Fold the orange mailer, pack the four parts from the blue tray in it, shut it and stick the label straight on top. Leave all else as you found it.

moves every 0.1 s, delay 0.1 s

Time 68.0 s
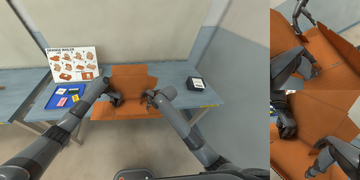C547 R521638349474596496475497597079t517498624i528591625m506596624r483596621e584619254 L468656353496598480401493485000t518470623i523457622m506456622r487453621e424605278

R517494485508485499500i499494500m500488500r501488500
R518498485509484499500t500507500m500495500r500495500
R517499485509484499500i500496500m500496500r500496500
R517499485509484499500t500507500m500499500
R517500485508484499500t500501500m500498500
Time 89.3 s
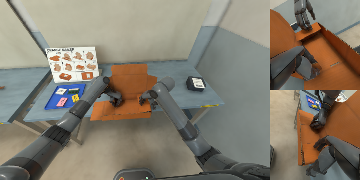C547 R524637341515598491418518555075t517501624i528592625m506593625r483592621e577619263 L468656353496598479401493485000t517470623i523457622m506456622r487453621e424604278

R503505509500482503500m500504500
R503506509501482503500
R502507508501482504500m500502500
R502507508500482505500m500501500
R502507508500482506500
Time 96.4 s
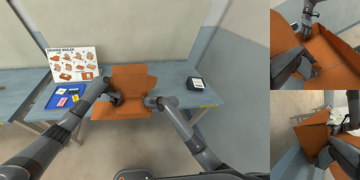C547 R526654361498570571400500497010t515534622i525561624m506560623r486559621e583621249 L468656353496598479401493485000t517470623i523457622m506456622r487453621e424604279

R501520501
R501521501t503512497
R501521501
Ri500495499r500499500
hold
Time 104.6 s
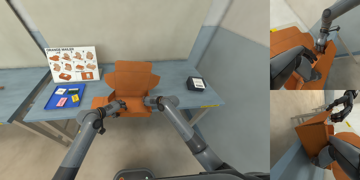C547 R527653360498571570400501497004t516536623i524556623m506556623r487555620e584620248 L480641329530591529435542437042t516482624i526424625m506423625r485423621e428623217

Lt500499499
Lt500499499
hold
Lt500499500
hold
R500500498 Lt500499500
R500500497 Lt500499500
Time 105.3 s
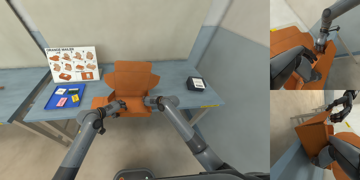C547 R527653360498571571400500497004t516536623i524556624m506556623r487555620e584620247 L480641329530591529435542437043t517483623i526424625m506423625r485423621e428623217

hold
R500499499 Lt500499500
hold
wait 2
Lt499499500
hold
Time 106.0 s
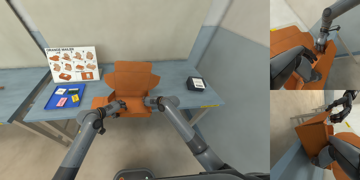C547 R527653359498571571400500497004t516536623i524556624m506556623r487555620e585620247 L480641329530591529435542437044t517484623i526424625m506423625r485423621e428623217

hold
R500504499t502520492i499489495m500497498
R500509499t501518493i499490496
R500510499t501516494i499491496m500498499
R500510499t501515495i499492497r500500501 Lt500498500
R500512499t501514495m500499500
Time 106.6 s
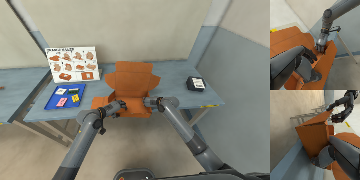C547 R527654360498571571400500497004t515535623i524556623m506556623r487555620e584620247 L480641329530591529435542437044t517483624i526424625m506423625r485423621e428623218

R500514499i499493497
R501515499t503514495i500494498r500498499
R501516499m500499500 Lt499499500
R501517499
R501517499t503514496r500499500 Lt499500500
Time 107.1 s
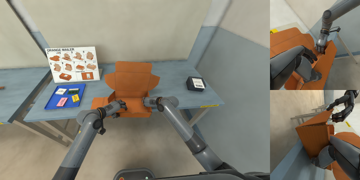C547 R527655360498572570400500497005t515535623i524556623m506556623r487555620e584620249 L481641329530591529435542437043t517482624i526424625m506423625r485423621e428623218

Ri500495498
hold
hold
R502518499t503513496m500499500 Lt499501500
R502520499t503512496
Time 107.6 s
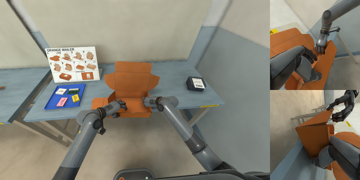C547 R527655361498572569400500497005t515535623i524556623m506557623r487555621e584620249 L481641329530591529435542437043t517482624i526424625m506423625r485423621e428623218

R502521498i500496499m500500499
Rt503511497
R502522499
R501523499
hold
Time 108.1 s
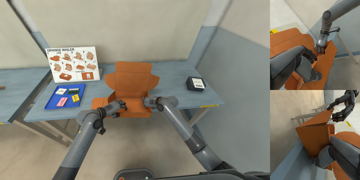C547 R527656361498573569400500497006t514535623i524557624m506557623r487555621e584620250 L481641329530591530435542437043t517483624i526424625m506423625r485423621e428623218

R502522499
hold
hold
Rt502506498i500498499r500499500 Lt499506500i501495500m500495500r500495500
Rt500499500i500499500r500499500 Lt499513500i501489500m500489500r499489500
Ri500501500m500501500r500501500 Lt499521499i501485500m500485500r499485500
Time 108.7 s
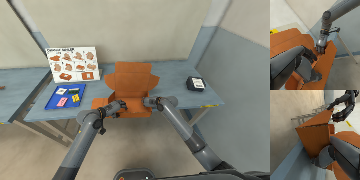C547 R526656361498573568400500497007t514533623i524556623m506557622r487555621e584620250 L481641329530591530435542437054t516489624i527418625m506418625r484418621e428623218

R503522499t500499500i500502500m500502500r500502500 Lt500519499i502484500m500483500r498483500
Rt500499500i500504501m500503501r500503500 Lt501515499i502483499m500483500r498483500
Rt500498500i500505501m500504500r500504500 Lt501511498i501487498m500485499r499490500
Rt502491500i501514502m500510501r499511500 Lt501506499i501492498m500491500r499494500
Rt503484500i502521501m500514501r499515500 Li500498499m500496500r500496500
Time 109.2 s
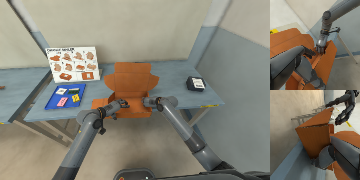C547 R526656361498573568400500497015t514529623i524557623m506563623r486561621e584620250 L481641329530591530435542437096t517512622i529397624m506394624r482397621e428623218

Rt502481500i503530501m500518501r498518500
Rt502479500i504537500m500519501r498519500 Lr500498500
Rt501483500i504539499m500518501r499515501 Lt499499500
Rt500486500i505546494m500517500r499516500
Ri504543493r499512500
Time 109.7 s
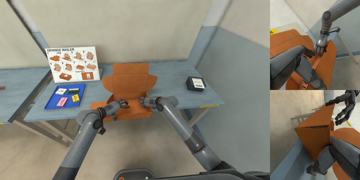C547 R527656361499572569400500498065t517503623i527581623m506589625r484586622e584620250 L481641329530591529435542437096t518514622i529398625m506393625r482393621e428623218

Ri504539492r499508499
Ri503526491 Lt498498501
Ri501507496 Lt498497501
Ri500502499
Ri499495503
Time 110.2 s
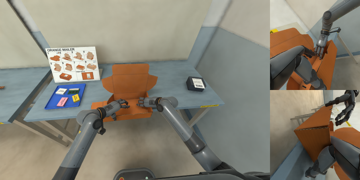C547 R526656360498573568400499498096t516497623i531622615m506597624r483597621e584621250 L481641329531590530435543437096t517514622i529398625m506393625r482393621e428623218

Ri499491505
Ri499486506
Ri498483507 Lt499498500
Ri498480507
Ri498478507 Lt500501500
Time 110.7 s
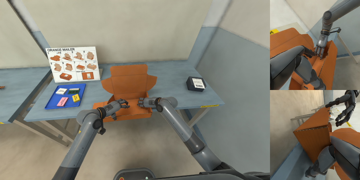C547 R526656360498573568400499498091t516497623i530613619m506597624r483597621e584621249 L481641329531590530435543437096t516511622i529398625m506393625r482393621e429623219

Ri498476506 Lt501502500
Ri498475505
Ri498476504
Ri498478503 L501495501
Ri498480502 L499483497
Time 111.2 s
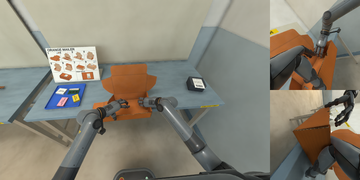C547 R525656360496573568400498497084t516497623i528599624m506597624r483597621e584621249 L481640329531591530435543437096t517513622i529398625m506393625r482393621e428623218

L493476498498500500500
Ri499488501 L485476503495500500500
R507516500i499493500 L478484511491501500500e487499523
R507507500i499494500 L474495520488501499500
R506497499i500496500 L471501525486501499500
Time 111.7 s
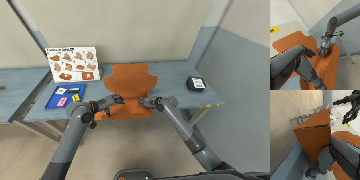C547 R526656360497573568400499497079t516497623i527587626m506597624r483597621e585620249 L471630331531593519435535433096t517513622i529398625m506393625r482393621e422622226

R504485499503499499500i500499500 L471503524486501499500
R500474497498500500500i501507500 L470502522486501499500
R496470493490500499500i501510499 L468502521487500499500
R495472492485499499500i501509499e500495521 L467503522487500499500
R495473493483499499500e498494525 L468505523487500499500
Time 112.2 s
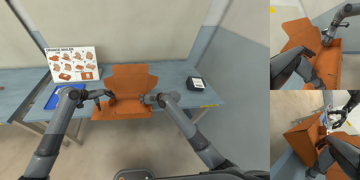C547 R525645357498579561400500496081t516497623i528593625m506597624r483597621e586619251 L455631341533594496434520427096t517513622i529398625m506393625r482393621e414618241

R495476494482502500500 L469504523487501499500
R494481495484506501500i500501500 L469504522486501500500
R491488496486510502500 L472503520488501500500
R489495498488513503500 L477503517490501500500
R488499500490514503500 L485502511493500500500
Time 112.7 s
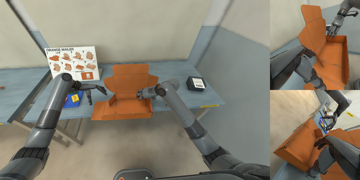C547 R521636353501594534401497510083t516497623i528596625m506597624r483597621e582617262 L438633352535589471433502426096t517513622i529398625m506393625r482393621e409606263

R488500500491514503500
R488500499491514503500
R488499499491515503500
R488499500490515503500 L500500500
R488500500490514503500
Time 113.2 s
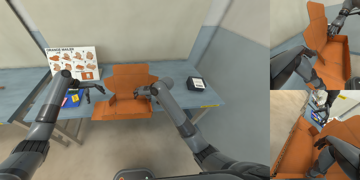C547 R515635352502598518406496535083t516497623i528596625m506597624r483597621e575619264 L436633353535588468433500426096t517513622i529398625m506393625r482393621e409605265

R488501500491514503500
R488502500491514503500
R490511500493512502500
R493525500495508501500e498502495
R497534500498504501500e508501494
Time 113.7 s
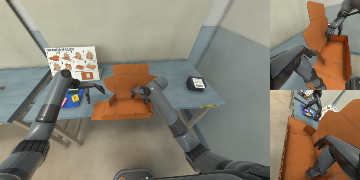C547 R509641352500600501418499558083t516497623i528596625m506597624r483597621e568620264 L436633353535588469433500426096t517513622i529398625m506393625r482393621e409605265

R500536500
R501532500
R500525499
R499520499
R500518500
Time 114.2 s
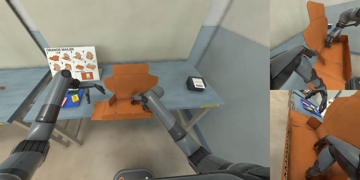C547 R508657352499600501419499559083t516497623i528596625m506597624r483597621e569621261 L436633353535588469433500426096t517513622i529398625m506393625r482393621e409605265

R500513500
R501510499m500501501
R502510499
hold
Rt501502501
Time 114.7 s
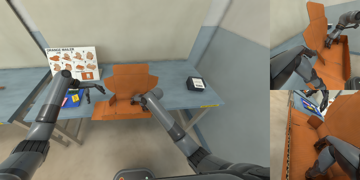C547 R508658353499600502419498559084t516496623i528596625m506596624r483597621e569621262 L436633353535588469433500426096t517513622i529398625m506393625r482393621e409605266

Rm500502501
hold
L500501503
Rt501503501m500503502
hold
Rm500503501
hold
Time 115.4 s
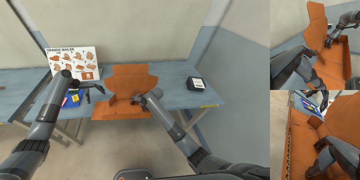C547 R508657353499600502419498559083t517497624i528596625m506596625r483597621e569621262 L436633354535588469433500426096t517513622i529398625m506393625r482393621e409605266

Ri500499500m500501500
R501513499t500506501i500496501m500499500
R502515499t500508501m500498500
R502516499t500508501
Rt501507501
Ri500499500m500499501
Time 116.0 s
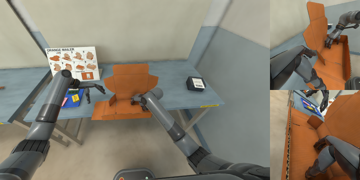C547 R508658353499600502419498559082t516496624i528593626m506595624r483597621e569621262 L436633354535588469433500426096t517513622i529398625m506393625r482393621e409605267

hold
Rt501506501m500500501
hold
Rt501505501i500501500 L501504502
R503517499 L502517502
Rt501504501 L505531500
L511534493500497500500
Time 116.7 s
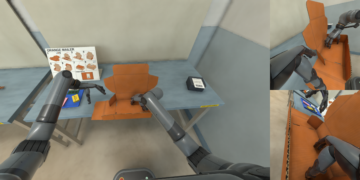C547 R508658353499600502419498559082t516495624i528593626m506595624r483597621e569621263 L437638354535588469433500426096t517513622i529398625m506393625r482393621e410606266

L519529486501493502500
Rt500505501 L528517480503489505500
L535507478504486506500e513524455
Rt500506501 L536503483504485505500
L535503491503486504500i501495498
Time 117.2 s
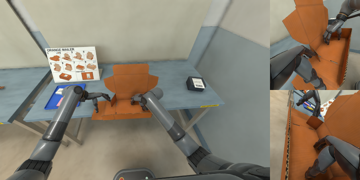C547 R508658354499600502419498559082t516495624i528593626m506594624r483597621e569621263 L451648344533592480448500415096t517513622i529398625m506393625r482393621e416618246

L532503498501487504500i501494498
R503518499i500500499 L531503502501486503500
L528503505501484503500i501494498
L526502508501483503500
Ri500501500m500501501 L524502511500483504500
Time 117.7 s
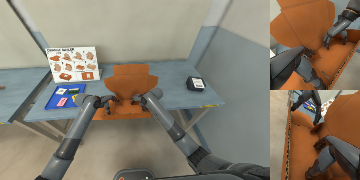C547 R508658354499600502419498559083t516495624i528593625m506594624r483597621e569621263 L465648343531595491471500404096t517513622i529393623m506393625r482393621e425622240

Rt501505501 L521502512500485504500e519505504
Rt501504500i500501500 L512502509500491503500e509502504
Ri500501500m500502501 L504502505e502500502
Rt501503500 Li500499500
Ri500501500 L500502503500500500500i500501500
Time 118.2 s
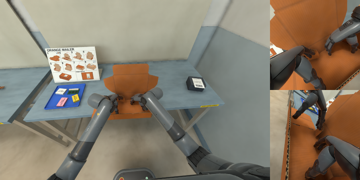C547 R508658353499600502419498559084t516494623i528594625m506594624r483597621e569621263 L474648346528596498492500400096t517513622i529392623m506393625r482393621e433624241

hold
hold
hold
Li500501501
L500503503
L500503504i500500501
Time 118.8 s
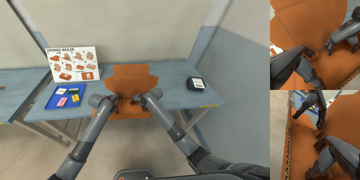C547 R508658354499600503419498559084t516494623i528595625m506594624r483597621e569621263 L474648346528596498493501400096t517513622i529394623m506393625r482393621e433624241

hold
L500502503
hold
Li500498499
Ri500501500 Li500497499
